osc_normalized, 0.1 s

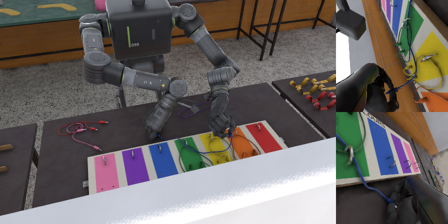R 529 -51 0, -20 -17 -96, 65 -76 0, 0, tips 17 34 106, 19 56 108, 6 44 67, -10 40 59, -21 40 54. L 706 178 109, 79 36 -50, -42 91 0, 1, tips 18 -34 107, 19 -55 109, 6 -45 63, -10 -43 56, -22 -42 51. Base. Camera 1253 -184 748, -74 19 -65, 26 96 -1

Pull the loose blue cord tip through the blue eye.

[0.000, 0.000, 0.000, 0.000, 0.000, 0.000, 0.99, 0.000, 0.000, 0.000, 0.002, -0.007, 0.002, 0.000, 0.000, -0.006, 0.000, 0.000, 0.000, -0.002, 0.005, -0.007, 0.000, 0.000, 0.000, 0.000, 0.000, 0.000, 0.99, 0.000, 0.000, 0.000, 0.000, 0.000, 0.000, 0.000, 0.000, 0.000, 0.000, 0.000, 0.000, 0.000, 0.000, 0.000, 0.000, 0.000, 0.000]
